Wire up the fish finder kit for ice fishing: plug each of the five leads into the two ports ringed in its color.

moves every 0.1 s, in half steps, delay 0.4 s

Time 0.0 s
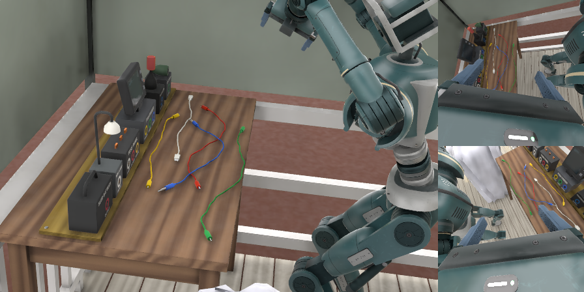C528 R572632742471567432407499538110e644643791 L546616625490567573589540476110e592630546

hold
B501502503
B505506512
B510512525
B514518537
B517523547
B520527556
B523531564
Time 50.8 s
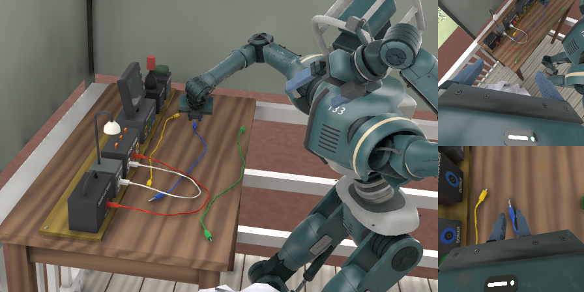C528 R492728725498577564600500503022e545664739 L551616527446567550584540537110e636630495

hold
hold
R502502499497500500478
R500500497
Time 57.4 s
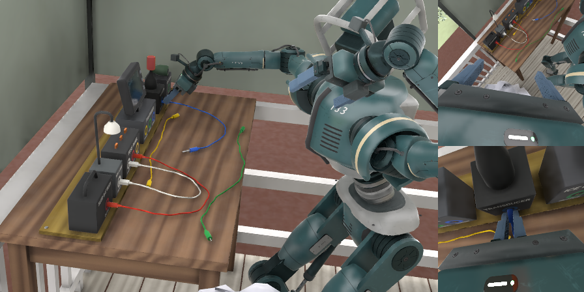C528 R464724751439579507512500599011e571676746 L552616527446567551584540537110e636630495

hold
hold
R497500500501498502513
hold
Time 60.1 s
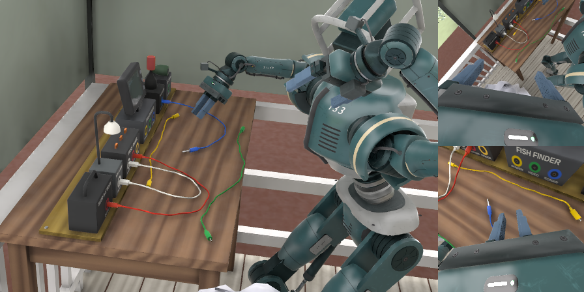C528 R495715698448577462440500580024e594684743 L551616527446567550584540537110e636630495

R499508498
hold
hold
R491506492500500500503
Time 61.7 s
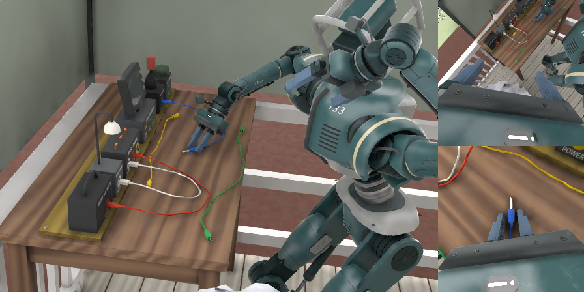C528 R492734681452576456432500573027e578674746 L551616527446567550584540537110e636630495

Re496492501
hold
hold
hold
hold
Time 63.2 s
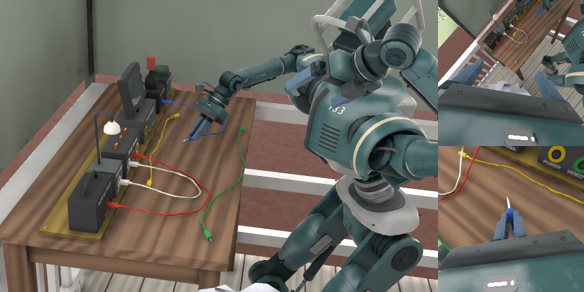C528 R490722687447577465445500584011e583675746 L551616527446567550584540537110e636630495

R470496571500550500500
R459510564500544500500
R450526553500536500500
R457530533500520500500
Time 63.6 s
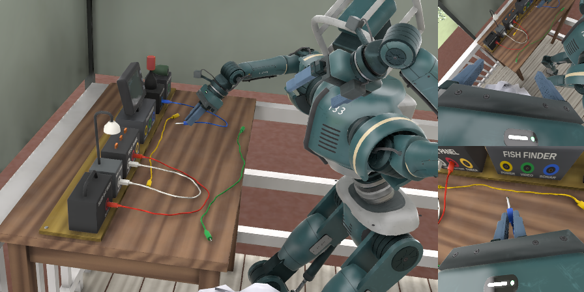C528 R485718703437577487480500598011e585677746 L551616527446567550584540537110e636630495

R469528512
R484516503
hold
hold
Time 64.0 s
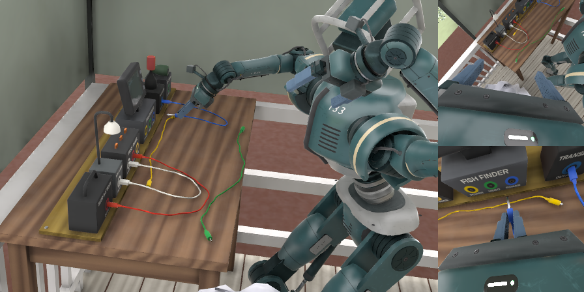C528 R475722716437577506511501599011e576674746 L551616527446567550584540537110e636630495

hold
R500500500
R493500501502502499500
R484500503
R477500503
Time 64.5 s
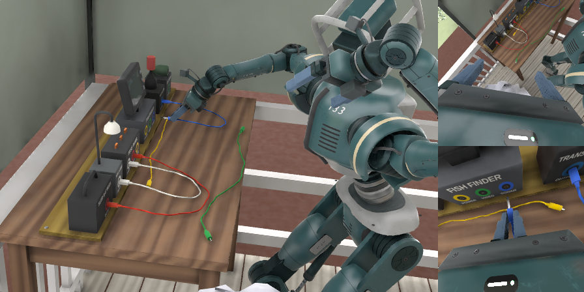C528 R472724716436577507511501599011e574673746 L551616527446567550584540537110e636630495

R474500503
R476500502
R478500502
R483500501
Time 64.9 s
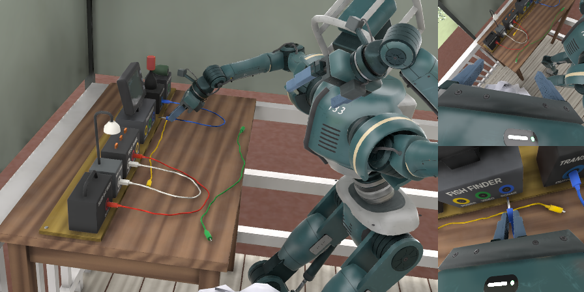C528 R469724717437577508512500599011e571672746 L551616527446567550584540537110e636630495

R490502500
hold
hold
R488502502
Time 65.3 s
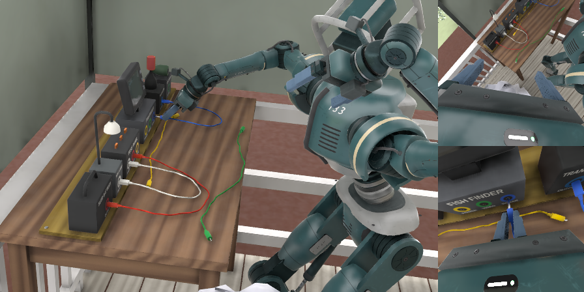C528 R465724717437577508512500599011e566670746 L551616527446567550584540537110e636630495

R478502502
R471502503
R467502504500500503500
R471502503
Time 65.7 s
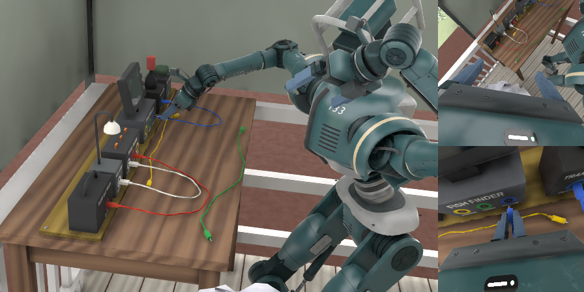C528 R464725717437577508512500599011e565670745 L551616527446567550584540537110e636630495

R478502502
hold
hold
R474506503
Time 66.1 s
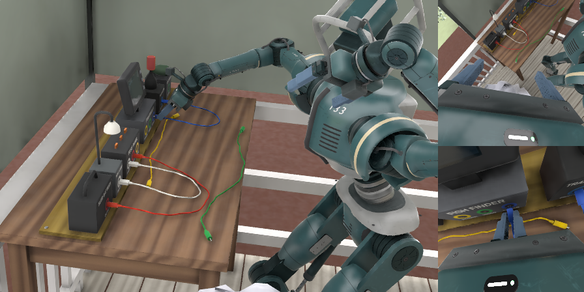C528 R460725718438578508512500599011e561668745 L551616527446567551584540537110e636630495

R463508505
R464508503
R467508504
R481506502
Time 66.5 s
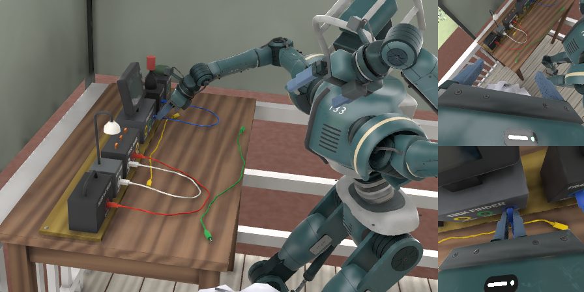C528 R460725718438578507512500599011e560668745 L551616527446567551584540537110e636630495

R493502501
R494502499
R494502499
hold
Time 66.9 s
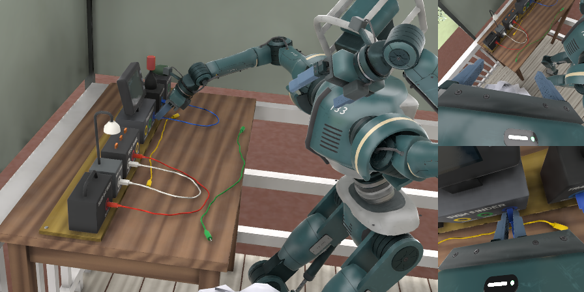C528 R460725718438578508512500599011e560668745 L552616527446567551584540537110e636630495

hold
R496502498501500504513
R499502498
hold
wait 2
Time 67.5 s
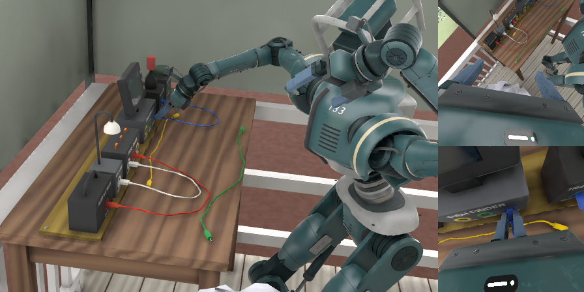C528 R460725718438578508512500599011e561668745 L551616527446567550584540537110e636630495

hold
hold
hold
R500496500 L500496500
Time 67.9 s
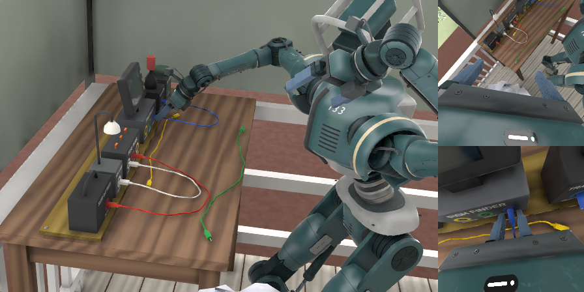C528 R459725718436577508512500599024e561668745 L551616527446567550584540537110e636630495

R500486500e500488500 L500486500e500486500
R500470500e500470500 L500470500e500470500
R500456500e500460500 L500456500e498458501
R500450500e503462500 L500450500e498452504
R500454500e500462500 L500456500e500456503
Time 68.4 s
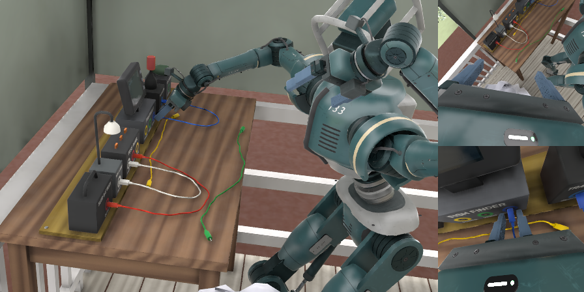C528 R460723718436577508512500599024e561667745 L551615527446567550584540537110e636628495

R500462500e500462500 L500462500e500462500
R500466500e500462500 L500464500e502464499
R498460501e500460500 L500460500e500460500
R498460501e500460500 L500462500e500462500
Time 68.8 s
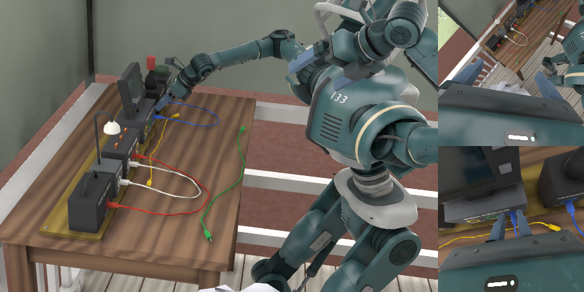C528 R460713718436577508512500599024e562659745 L551604527446567550584540537110e636618495

R500464500e500462500 L500464500e502464499
R500468500e500460500 L500468500e502468496
R500478500e497462500 L500478500e501476494
hold
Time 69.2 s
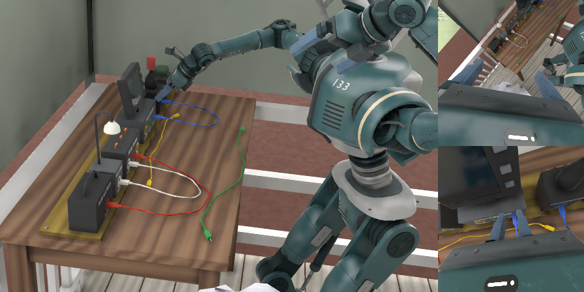C528 R459705718436577508512500599024e562650745 L551596527446567550584540537110e636610495

hold
hold
hold
hold
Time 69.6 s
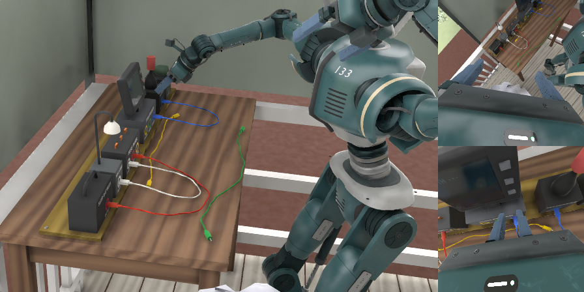C528 R459700718436577508512500599024e561643745 L551591527446567550584540537110e636605495

R514504489
R525512474
R529526450499498498500
R527538426
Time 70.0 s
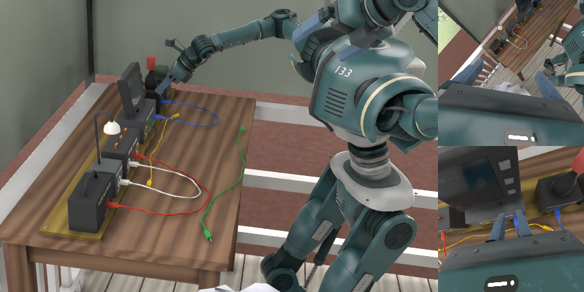C528 R459700718436577508512500599024e561643745 L551591527446567550584540537110e636605495

R523546411500500500500
R521550405
R519550410
R517550419e428502468 Le499500498
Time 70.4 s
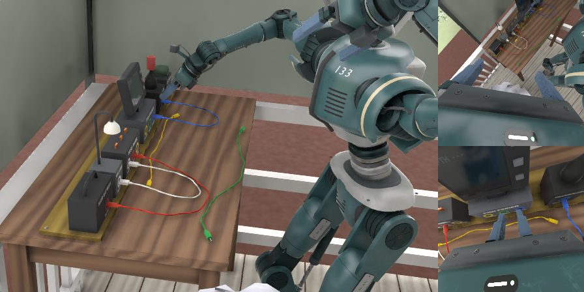C528 R465705707437577507511500599024e560643744 L551591527446567550584540537110e636605495

R513544443
R508538468
R503518487
R502506496500498500500
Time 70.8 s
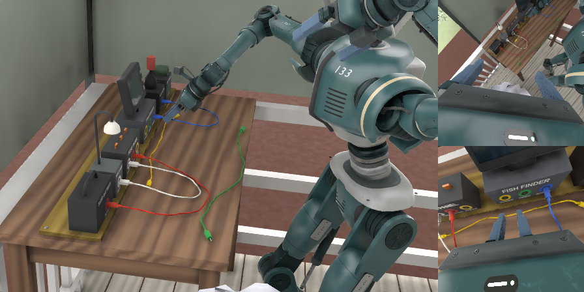C528 R469716688436577508512500599024e544641739 L551591527446567550584540537110e636605495

R500500500
hold
hold
hold
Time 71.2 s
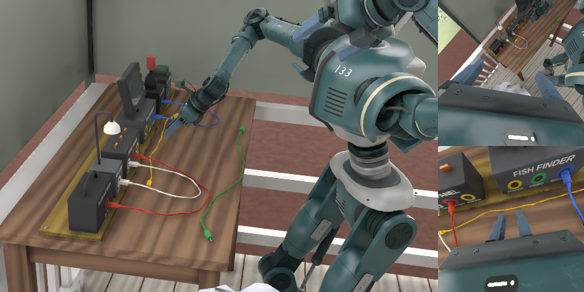C528 R471721683436577507511500599024e539642736 L551591527446567550584540537110e636605494

hold
R498498501
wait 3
R487508503
R471516506
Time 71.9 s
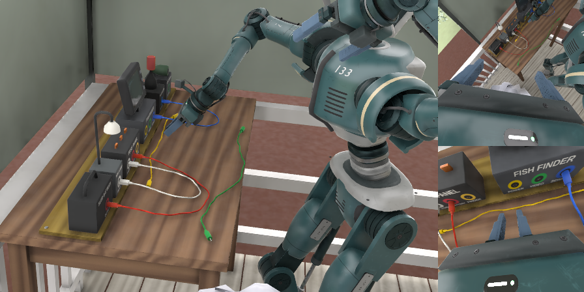C528 R470721684436577507511500599024e539642736 L551591527446567550584540537110e636605494

R458528508
R452538508
R464542506
R480540504
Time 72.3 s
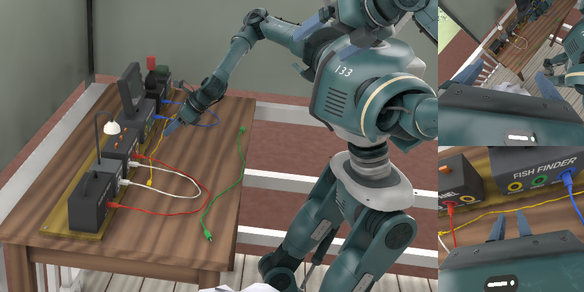C528 R467723684436577507511500599024e538643735 L551591527446567550584540537110e636605494

R493532501
R499522498
R500512500
hold
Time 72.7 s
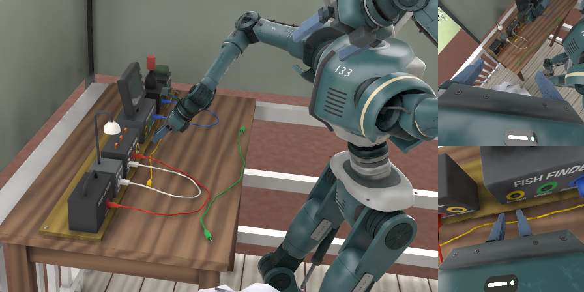C528 R460732686437577507511500599024e532645730 L551591527446567550584540537110e636605494

hold
R522502498500494500500
R540498496500486500500
R539498497499488498500
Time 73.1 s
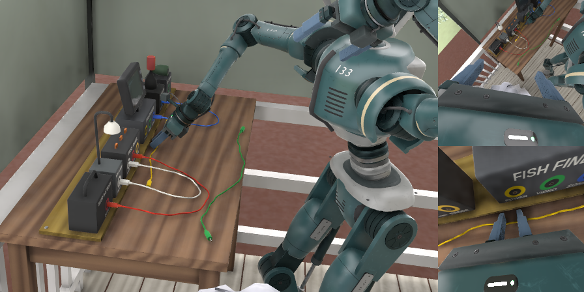C528 R459734686436577507511500599024e530646730 L551591527446567550584540537110e636605494

R526498497500492500500
R517500496500492500500
R517502496500492500500e516504510
R519500498500492500500e519508510
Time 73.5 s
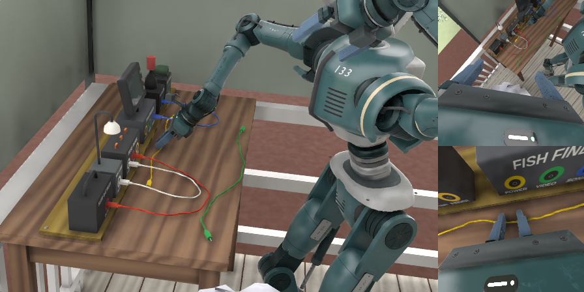C528 R465734685436577503504500600024e535646733 L551591527446567550584540537110e636605494

R519502495499492498500e523512512
R518502493499492498500e529522513
R517502499500492500500e533522515
R517502499500492500500e531520513
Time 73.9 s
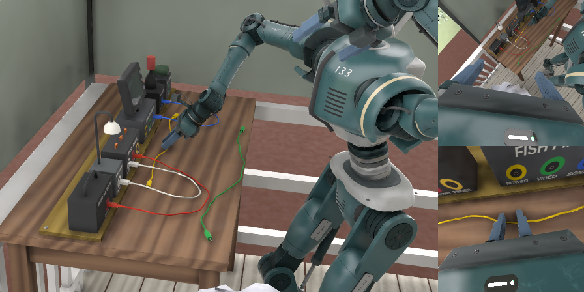C528 R469734684436576499498500600024e538647735 L551591527446567550584540537110e636605495

R519502498500492500500e530520512
R519502498500492500500e529518510
R522500498500490500500e532514510
R524500498502486499500e533508512
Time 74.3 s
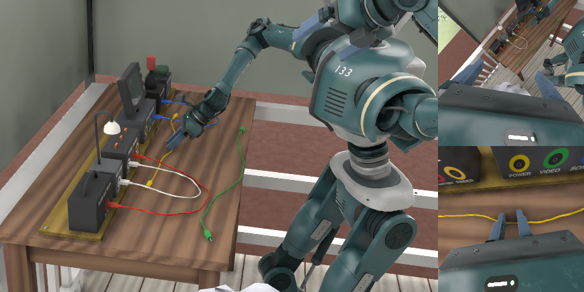C528 R473734683436577495492501600024e545651738 L551591527446567551584540537110e636605494

R526502497500486500500e529504510
R525502495500486500500e529504510
R526500497500486500500e525498508
R526502497500486500500e525498508
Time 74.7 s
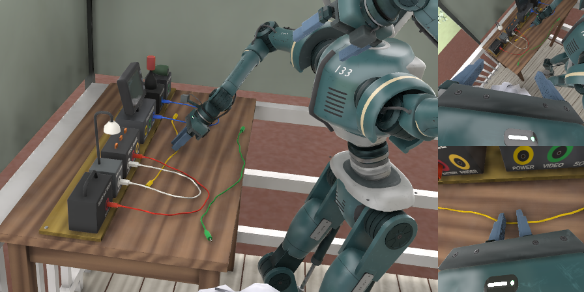C528 R478734683437577490484500599024e552654740 L551591527446567550584540537110e636605494

R529502497500482500500e525492508
R535500495500478500500e522484508
R536500494500476500500e520480509
R536502494500476500500e520480509
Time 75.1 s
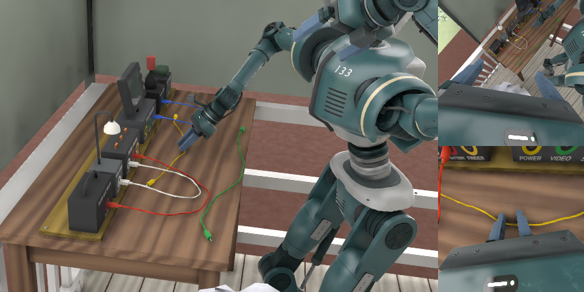C528 R483734682438577483474500596024e557654742 L551591527446567551584540537110e636605494

R541502493500474500500e525484508
R546502493500472500500e539492510
R549502494500472500500e553506508
R549502494502472499500e563520505
